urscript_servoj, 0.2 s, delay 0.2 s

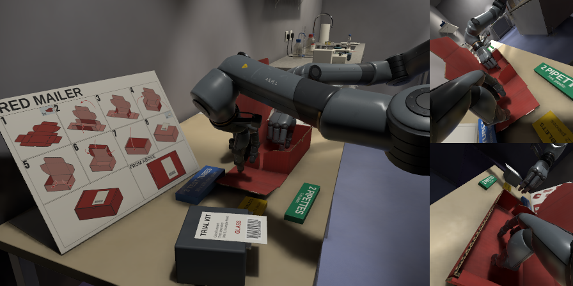R joints 37 45 -44 97 80 -63 -38, 556 -93 19, -1 0 -100, 18 98 0, 24, tips 17 19 123, 26 75 125, 6 44 75, -13 40 67. L joints 44 49 -35 83 102 -80 -67, 586 184 79, -1 -9 -100, 8 99 -9, 30, tips 17 -24 123, 26 -70 125, 6 -70 124, -13 -40 67. Torso joints 688. Base. Camera 354 867 404, 39 -85 -36, -91 -41 -1
servoj([0.6537, 0.7802, -0.7716, 1.7003, 1.3922, -1.1005, -0.6580]) # right
rq_move(192) # right
set_thumb([0.017, 0.019, 0.123]) # right
set_index([0.026, 0.075, 0.125]) # right
set_middle([0.006, 0.044, 0.075]) # right
set_ring([-0.013, 0.040, 0.067]) # right
servoj([0.7656, 0.8620, -0.6171, 1.4453, 1.7781, -1.3946, -1.1683]) # left
rq_move(177) # left
set_thumb([0.017, -0.024, 0.123]) # left
set_index([0.026, -0.070, 0.125]) # left
set_middle([0.006, -0.070, 0.124]) # left
set_ring([-0.013, -0.040, 0.067]) # left
set_torso([0.688])
set_base([0.000, 0.000, 0.0000])

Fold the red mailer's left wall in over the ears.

servoj([0.6466, 0.7696, -0.7847, 1.6793, 1.3837, -1.0893, -0.6691]) # right
rq_move(166) # right
set_thumb([0.017, 0.014, 0.124]) # right
set_index([0.027, 0.084, 0.126]) # right
set_ring([-0.013, 0.041, 0.067]) # right
servoj([0.7159, 0.7773, -0.5031, 1.1533, 1.9468, -1.4589, -1.4627]) # left
rq_move(176) # left
set_index([0.025, -0.070, 0.125]) # left
set_middle([0.006, -0.070, 0.125]) # left
set_base([0.000, 0.000, 0.0003])
